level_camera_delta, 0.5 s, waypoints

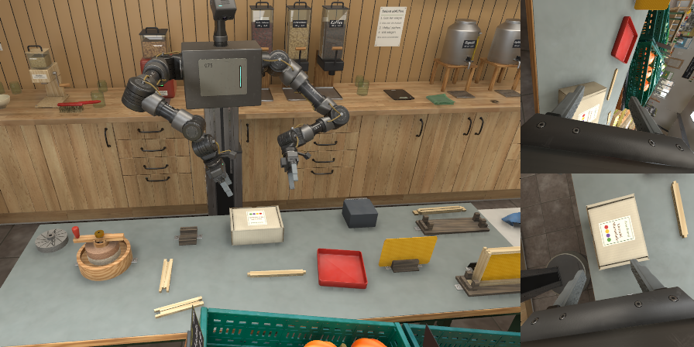R -116 848 1308, 42 91 2, 11 -3 -99, 80. L 152 872 1389, 9 58 -81, 7 -82 -57, 80. Base. Camera 1910, 1 51 86, 100 -1 0

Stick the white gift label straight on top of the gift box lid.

done
